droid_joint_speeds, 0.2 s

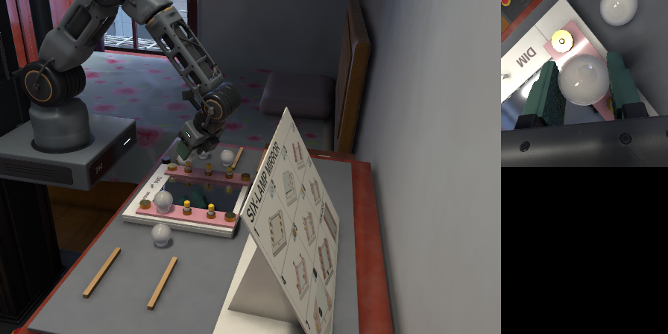R joints 7 32 107 14 73 16, 410 1 103, -49 29 -82, 52 86 0, 40. Torso joints 440. Base. Camera 716 -966 599, -13 87 -47, 98 18 6

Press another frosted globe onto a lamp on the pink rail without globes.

[0.00, 0.02, -0.01, -0.03, 0.02, -0.05, 0.67, 0.000, 0.000, 0.000, 0.00]
